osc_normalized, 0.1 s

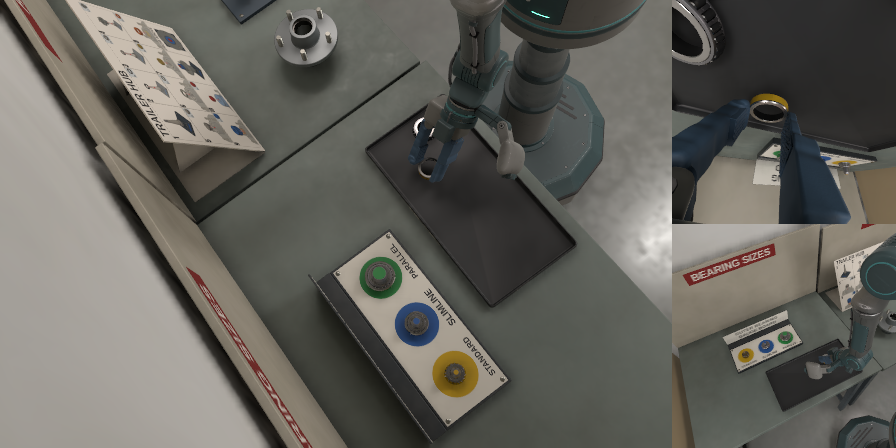R 534 49 41, 58 5 -81, 9 99 13, 42. Camera 930 335 1254, -15 -29 -94, -63 76 -14

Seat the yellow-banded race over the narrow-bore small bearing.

[0.082, 0.082, 0.051, 0.001, 0.001, 0.027, 0.35]
